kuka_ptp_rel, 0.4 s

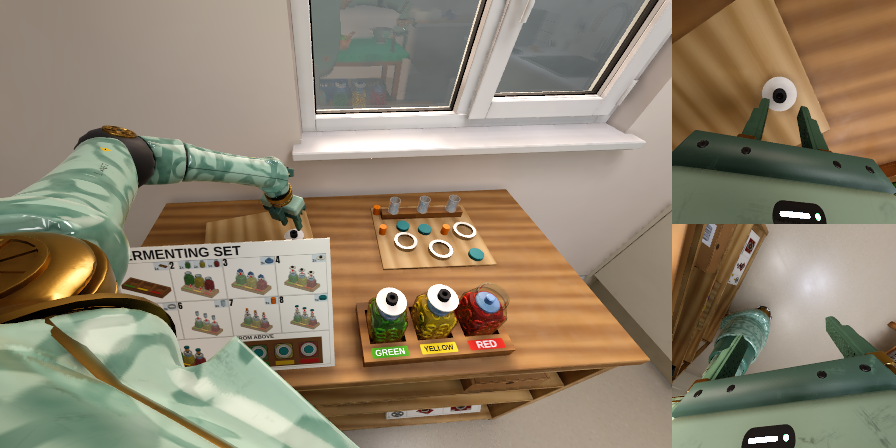R joints 41 85 -43 114 117 -105 61, 358 -444 235, 0 0 -100, 0 -100 0, 110. L joints 77 65 -105 78 98 -56 43, 480 487 84, 21 3 -98, 18 -98 1, 40. Torso joints 427. Base. Head 36 45. Camera 104 48 646, 57 42 -71, 59 -81 0

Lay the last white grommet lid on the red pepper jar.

R: PTP_REL {A1 -0.01, A2 0.04, A3 0.00, A4 0.10, A5 -0.01, A6 0.02, A7 0.06}
L: PTP_REL {A1 0.82, A2 -0.12, A3 -2.64, A4 -0.80, A5 0.66, A6 2.23, A7 -1.46}
